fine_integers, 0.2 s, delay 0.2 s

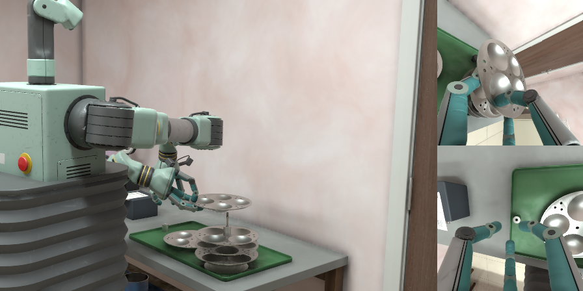R 579 103 117, 20 22 -96, -63 -72 -29, 36, tips 0 -26 146, 22 13 147, -23 13 147. L 430 -168 200, 59 -74 -32, 19 -25 95, 52, tips 0 -19 123, 34 -25 147, -34 -24 146. Base. Camera -832 -1182 594, 79 60 -15, 61 -79 2
57944,10324,11745,-26750,10139,-1571,3603,0,-2567,14642,2247,1288,14670,-2285,1339,14678,42984,-16842,20018,18108,6336,4614,5209,0,-1920,12332,3357,-2451,14693,-3365,-2405,14646,0,0,0

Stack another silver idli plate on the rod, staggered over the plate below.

57926,10308,11758,-26756,10138,-1578,3612,0,-2499,14644,2176,1306,14675,-2257,1335,14673,41460,-20498,18588,18098,6345,4621,4902,0,-2592,11451,3263,-1712,14654,-3182,-1568,14583,4,-13,-1
